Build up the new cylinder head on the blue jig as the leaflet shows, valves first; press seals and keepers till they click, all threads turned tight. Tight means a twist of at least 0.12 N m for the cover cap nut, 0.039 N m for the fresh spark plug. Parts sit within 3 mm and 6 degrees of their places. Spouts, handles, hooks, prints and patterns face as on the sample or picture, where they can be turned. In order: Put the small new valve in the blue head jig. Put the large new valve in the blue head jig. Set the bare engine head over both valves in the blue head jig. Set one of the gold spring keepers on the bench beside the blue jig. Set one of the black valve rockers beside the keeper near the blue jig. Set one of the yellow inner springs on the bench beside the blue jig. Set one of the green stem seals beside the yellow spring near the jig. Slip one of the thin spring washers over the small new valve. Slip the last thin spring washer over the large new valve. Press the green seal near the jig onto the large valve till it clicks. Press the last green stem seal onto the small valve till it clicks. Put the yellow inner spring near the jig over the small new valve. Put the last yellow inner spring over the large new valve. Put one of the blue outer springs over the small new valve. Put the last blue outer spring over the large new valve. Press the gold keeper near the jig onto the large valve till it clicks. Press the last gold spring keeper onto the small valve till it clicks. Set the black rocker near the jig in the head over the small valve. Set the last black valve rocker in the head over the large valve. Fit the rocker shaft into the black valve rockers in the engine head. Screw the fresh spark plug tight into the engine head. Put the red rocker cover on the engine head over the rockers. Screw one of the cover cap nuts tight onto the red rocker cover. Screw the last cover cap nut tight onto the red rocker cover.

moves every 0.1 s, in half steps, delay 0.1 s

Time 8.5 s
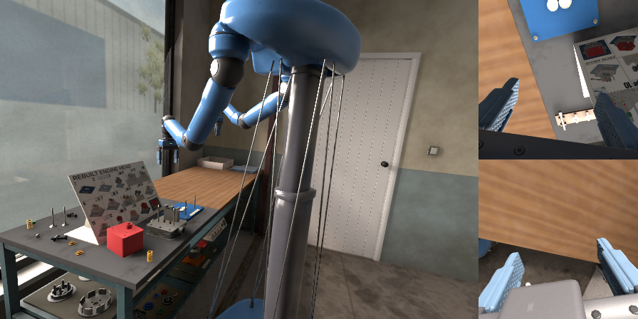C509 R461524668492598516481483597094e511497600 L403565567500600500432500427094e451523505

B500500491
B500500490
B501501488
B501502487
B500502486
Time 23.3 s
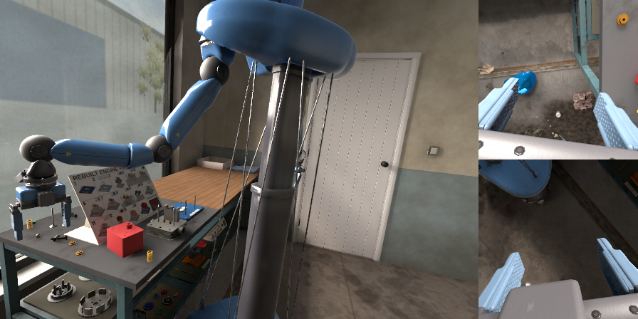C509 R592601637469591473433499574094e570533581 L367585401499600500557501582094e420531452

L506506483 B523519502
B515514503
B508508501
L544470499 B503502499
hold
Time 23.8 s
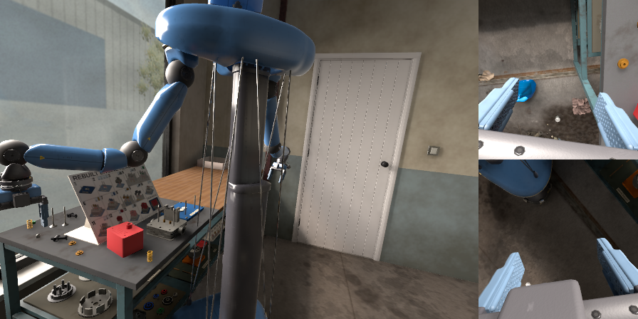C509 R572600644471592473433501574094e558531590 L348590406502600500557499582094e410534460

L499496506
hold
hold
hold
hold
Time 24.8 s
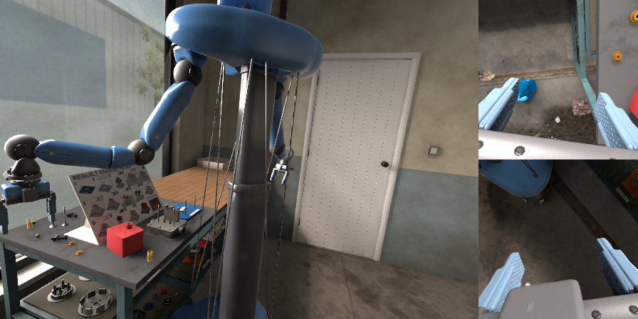C509 R576602645469591473433500574094e559531590 L352586407500600500557500582094e410534461

E536502
E568504
E600506
E626507
E641508
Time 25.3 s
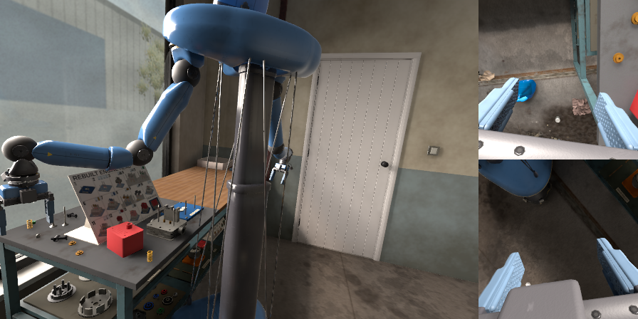C509 R575601645470591473433500574094e559531590 L351587407500600500557500582094e410534461

E645508
E636508
E617507
E587505
E552503
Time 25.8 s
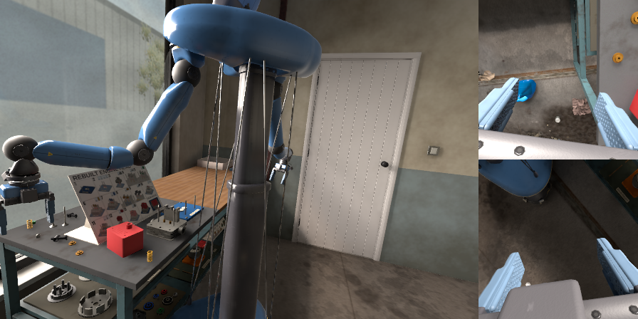C509 R575601645470591473433500574094e559531590 L351587407500600500557500582094e410534461

hold
hold
hold
hold
hold
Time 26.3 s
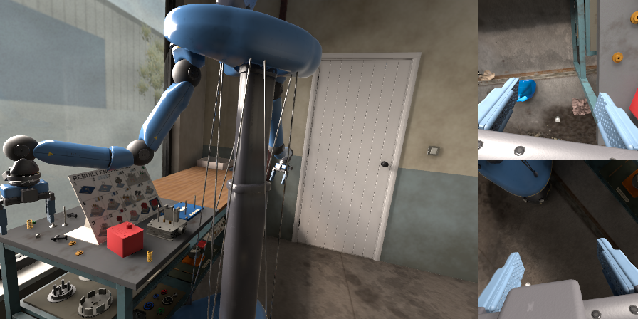C509 R575601645470591473433500574094e559531590 L351587407500600500557500582094e410534461

hold
L491492506500502500460
L478484514500506500460
L456486528500514500460
L438494541500524500460
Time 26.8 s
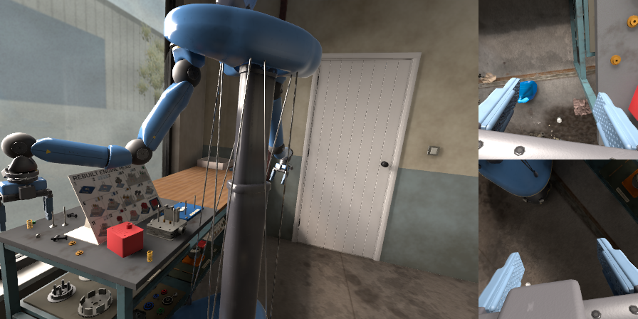C509 R575601645470591473433500574094e559531590 L347585409500600500560500580084e409533461

L423498551500530500460
L416498556500534500460
L420500566500534500471
L425500575500534500500
L434500582500536500500
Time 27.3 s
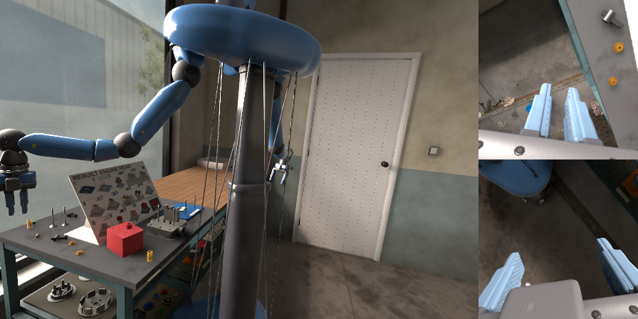C509 R575601645470591473433500574094e559531590 L326585425500600499581500559019e397528464

L441498587500536502500
L450500591502534502500
L457498596502534500500
L466498601500534500500
L474500604500536500500
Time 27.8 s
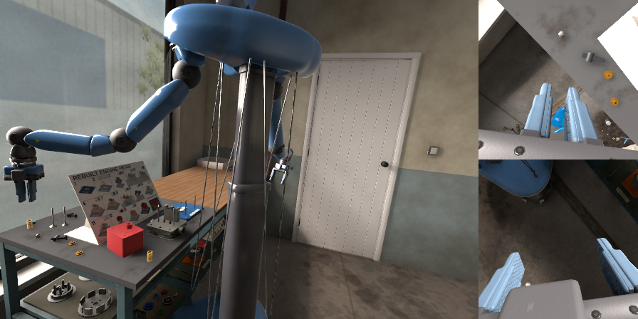C509 R575601645470591473433500574094e559531590 L312584450500600500596500529019e388525473

L487500604500536500500
L497502604502534500500
L507510602502534500500
L512524597500534500500
L511546577500532502500
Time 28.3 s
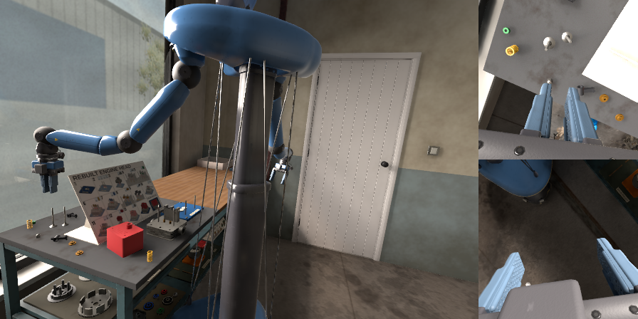C509 R575601645470591473433500574094e559531590 L310586478501600500600499496019e389527485

L507564554502530500500
L503566530502524500500
L500556514500518500500
L501542504500510500500
L500526502
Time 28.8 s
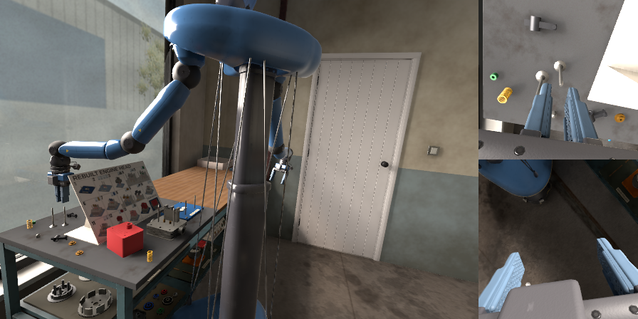C509 R575601645470591473433500574094e559531590 L312602489501600499596499473019e390528490

L502512500
hold
hold
L500500500
L500502500
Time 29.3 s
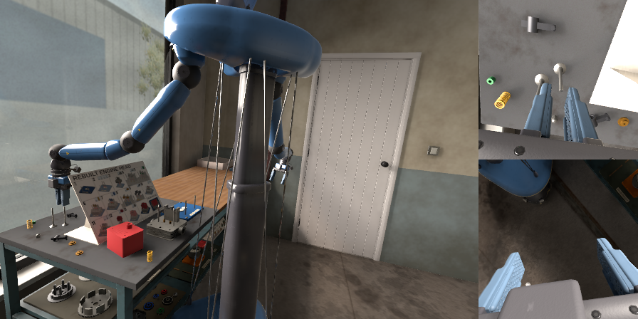C509 R575601645470591473433500574094e559531590 L312604489500600500596499473019e389528490

L502512500500500502500
L506524499
L506530501
L504526499
L500520500
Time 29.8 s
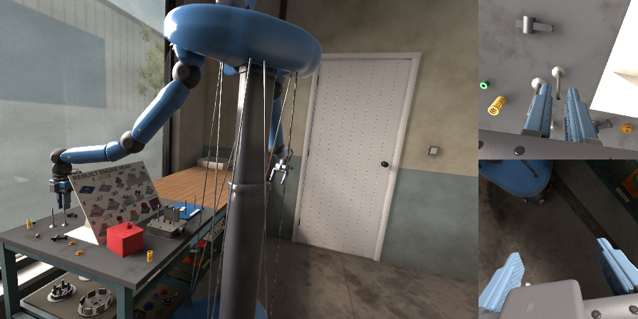C509 R575601645470591473433500574094e559531590 L313610490500600500596500473019e390528490

L500516500
hold
hold
hold
L500500500502500500481
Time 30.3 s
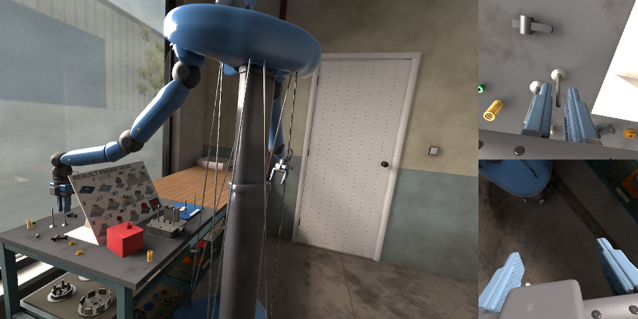C509 R575601645470591473433500574094e559531590 L313612490500600500596500473019e388527490

hold
hold
hold
hold
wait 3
L500484502500502500500
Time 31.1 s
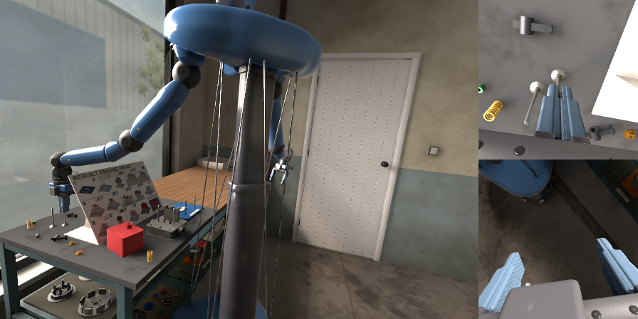C509 R575601645470591473433500574094e559531590 L313613490500600501596500473004e388527490

L503470508498504500500
L515466530498510498500
L530470558495516497500
L537476579493522497500
L541482590493526495500
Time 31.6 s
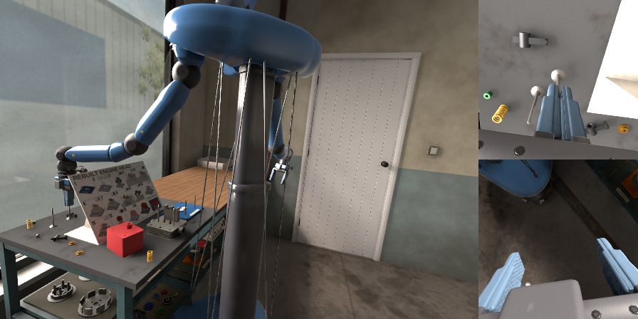C509 R575601645470591473433500574094e559531590 L316606496501600499594499466004e394531493

L544488594495526495500
L546490594495526495500
L544490592493528493500
L544490592493528493500
L544490594495526495500
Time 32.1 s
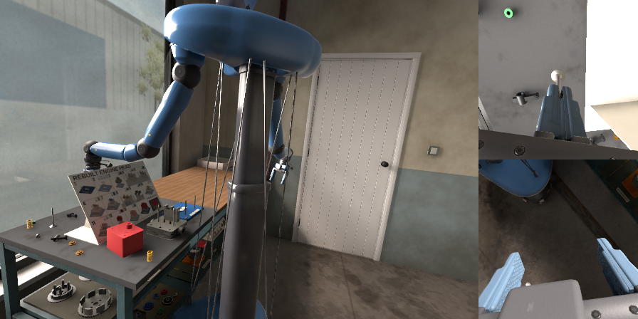C509 R575601645470591473433500574094e559531590 L328602522504600491582492444004e402535504

L546492594495526495500
L546492594495526495500
L548494593495526493500
L547496591495526495500
L549500591495526495500
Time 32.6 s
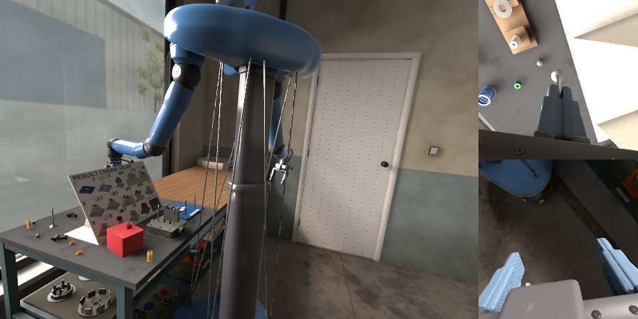C509 R575601645470591473433500574094e559531590 L340600547506599484565484426004e405534515

L555504588495526495500
L560508583497526494500
L571508573497528494500
L581508564499528496500
L592506544501528496500
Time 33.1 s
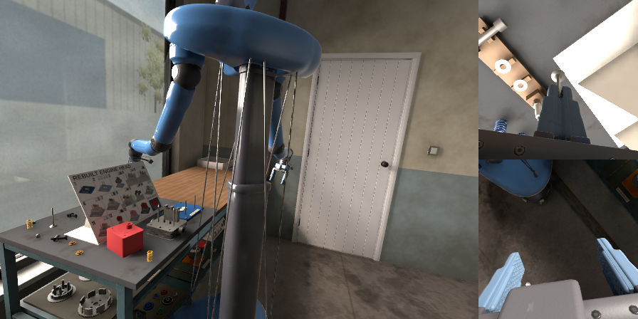C509 R575601645470591473433500574094e559531590 L356602571505597478543478412004e408531527

L599504524504528497500
L602502503508528497500
L601498485508528497500
L599494472510528496500
L597492462510528496500
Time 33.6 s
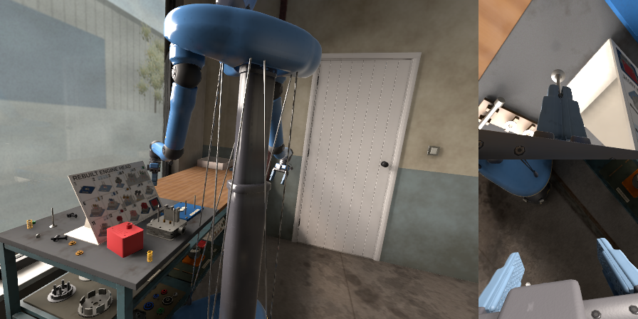C509 R575601645470591472433500574094e559531590 L383602576502598481517481403004e425539520

L594490456510526498500
L594490454510526498500
L594488454512526496500
L591488453512526496500
L586492453510524498500
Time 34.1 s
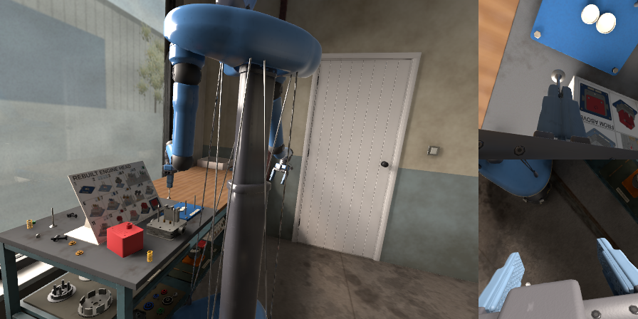C509 R575601645470591473433500574094e559531590 L410600565500600491491491401004e442546497

L578496459508522499500
L567500465508520499500
L552506471506516499500
L532514483504510497500
L517516491
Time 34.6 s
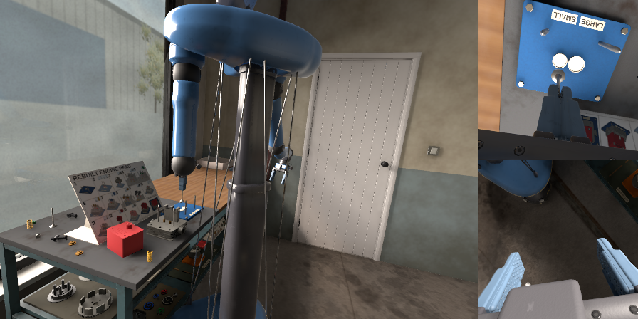C509 R575601645470591473433500574094e559531590 L429599554499600499472499404004e447545477

L507510495500502500500
hold
hold
hold
L500514502
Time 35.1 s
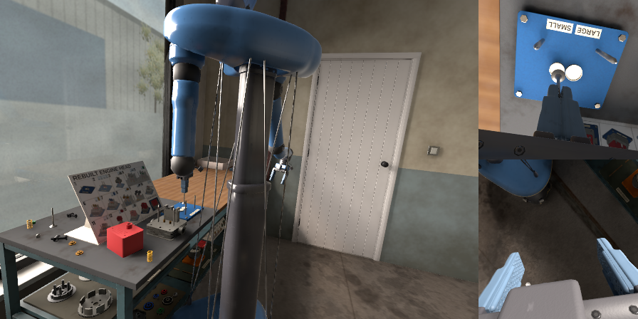C509 R575601645470591473433500574094e559531590 L432601553500600500469500405004e447545474

L501526504500498498500
L501526504
L500522502
L500518500
L500512500
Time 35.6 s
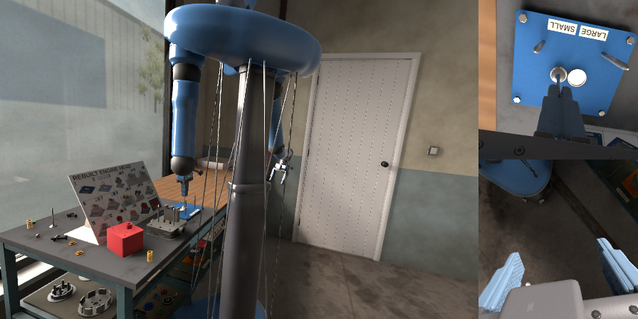C509 R575601645470591473433500574094e559531590 L432607553501600500470500405004e447545475

hold
hold
L500502500502500500510
L500502500502500500509
hold
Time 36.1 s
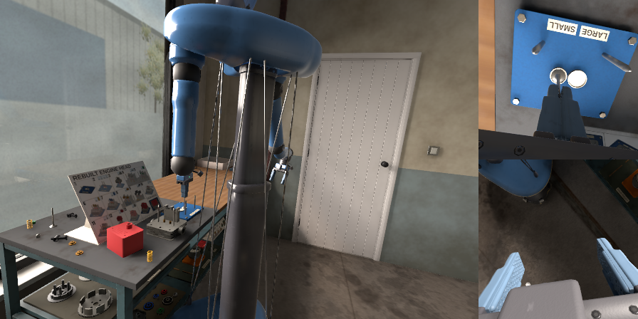C509 R575601645470591473433500574094e559531590 L432608553501600500470500405004e447545475

hold
hold
hold
L500482498
L498464498500500500507
L493446497500500502500
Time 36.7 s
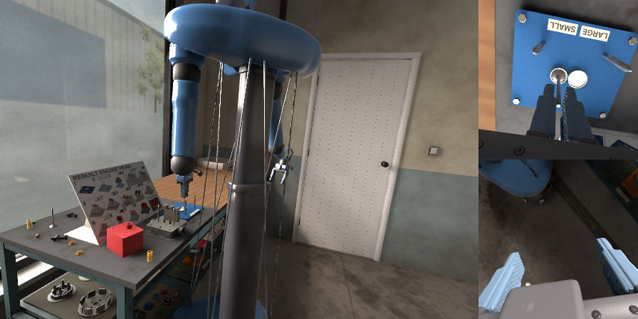C509 R575601645470591473433500574094e559531590 L432607553501600500470501405013e447545475

L483432493501496504500
L454430481501490506500
L426438472504486510500
L413446464504484512500
L408452460504482513500
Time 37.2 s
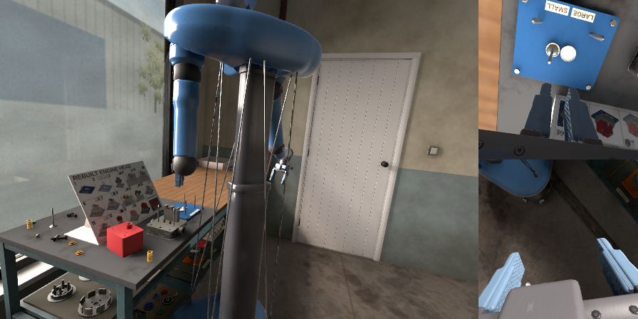C509 R575601645470591473433500574094e559531590 L422590550496600502476501403020e450544474

L406454461504482513500
L406454461504482513500
L405454463505482515500
L405454463505482515500
L407450463504482513500
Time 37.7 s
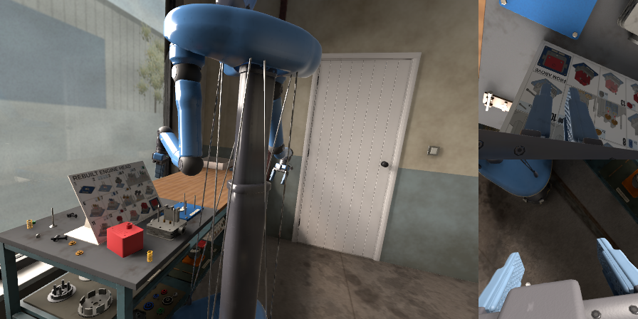C509 R575601645470591473433500574094e559531590 L397577539484599506492504400020e455544478

L406450461504482513500
L404450461504482513500
L407450463506482513500
L407450463506482511500
L404454461504482510500
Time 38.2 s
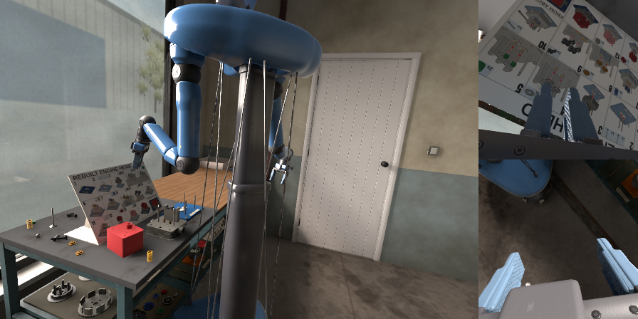C509 R575601645470591473433500574094e559531590 L372564529472596507508510401020e449546488

L402464459503482508500
L402476457503480506500
L405498455502478500500
L411520452501480494500
L419542451502480489500
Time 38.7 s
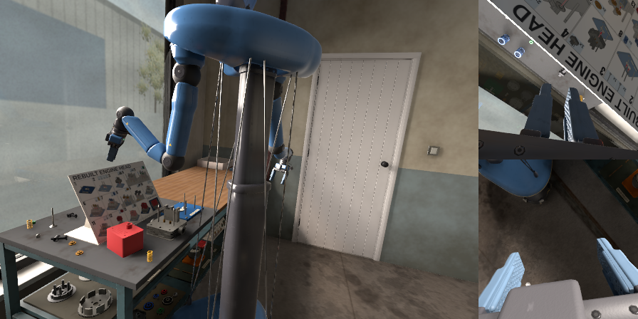C509 R575601645470591473433500574094e559531590 L346556517467594505526514404020e430545495

L425558452502480488500
L433566450500480486500
L437570452500480486500
L439572451500480488500
L439572451500482488500
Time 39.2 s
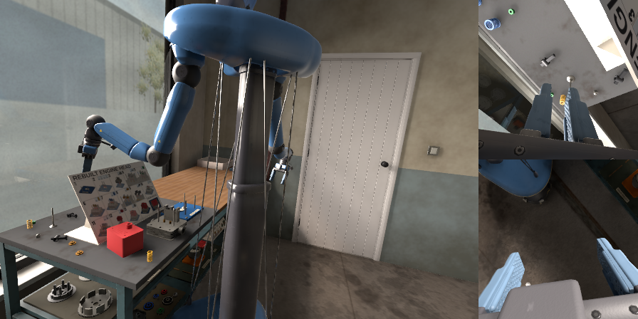C509 R575601645470591473433500574094e559531590 L326571504478598501545511411020e414541495

L439574449500482486500
L441572451500480486500
L446570454500480488500
L451566459500484488500
L460558468501488492500
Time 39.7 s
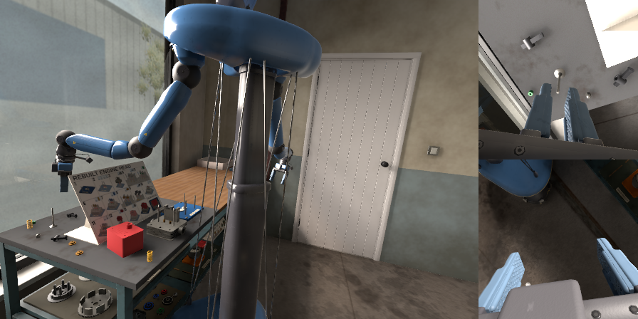C509 R575601645470591473433500574094e559531590 L310591491492600498561504421020e395532491

L470548477499490494500
L484538486
L493526495500498500500
L498514498
L500502500500500500500
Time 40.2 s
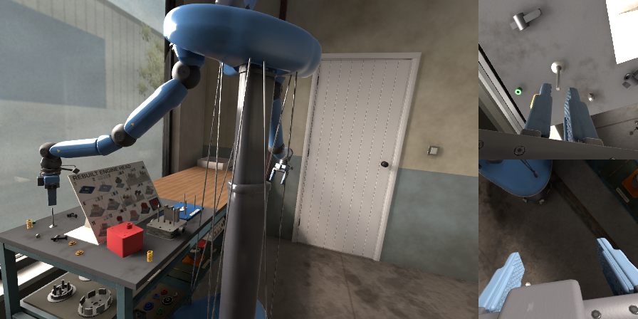C509 R575601645470591473433500574094e559531590 L303603485497600498567500426020e381521489

hold
L500500500
hold
hold
L500514500
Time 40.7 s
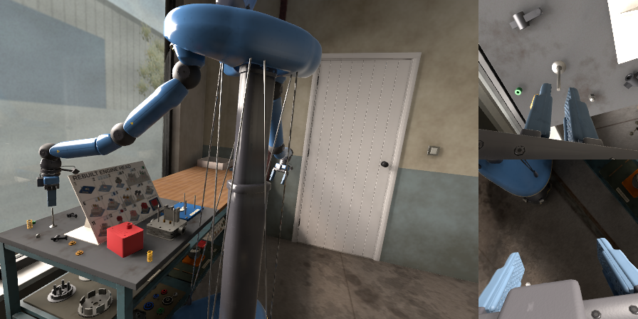C509 R575601645470591473433500574094e559531590 L303604485497600498567500426020e381520489

L500528500
L500530500
L500526500
L500520500
L500516500
